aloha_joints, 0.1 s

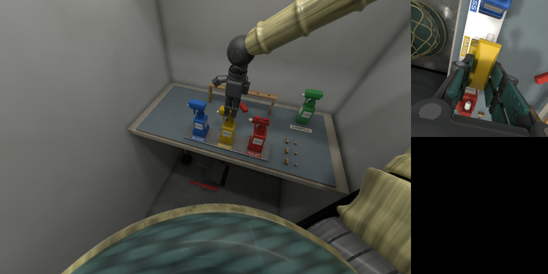R joints 152 34 23 123 -54 -53 -11, 604 -239 213, 1 0 -100, 83 -55 0, 28. Torso joints 659. Camera 124 -17 643, 63 -15 -76, -22 -97 0
[2.649, 0.600, 0.395, 2.147, -0.935, -0.920, -0.184, 0.25, 0.659]

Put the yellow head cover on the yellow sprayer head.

[2.647, 0.600, 0.390, 2.151, -0.940, -0.913, -0.182, 0.41, 0.658]
